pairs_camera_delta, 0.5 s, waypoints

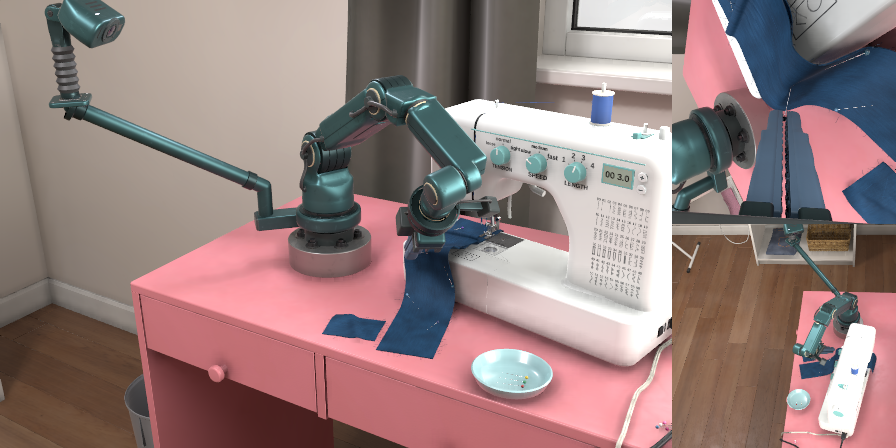R 117 39 1217, -10 37 92, 4 93 -37, 2. Camera 587, -3 -93 -37

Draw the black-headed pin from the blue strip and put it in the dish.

position x=-15 y=+7 z=-29 rotation rx=-4.7 ry=-19.9 rz=-14.9 grip=-2
